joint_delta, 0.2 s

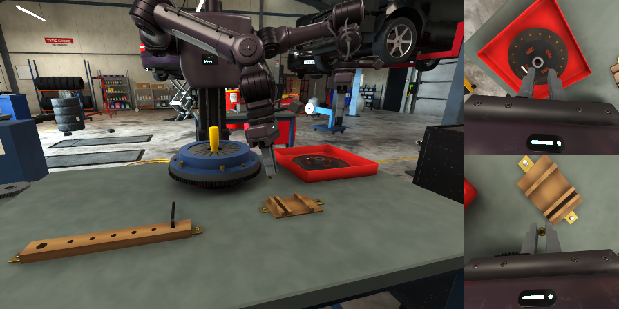R joints 94 0 -120 66 -51 11 -71, 573 58 930, 14 18 -97, 80 -61 1, 12. L joints 122 70 -124 112 -83 9 0, 424 350 1045, 0 0 -100, 77 -63 0, 20. Torso joints 806. Base. Camera 1068 -154 1135, -93 21 -29, 22 98 -1

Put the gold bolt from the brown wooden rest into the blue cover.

R555569540673469462541489 B500500500
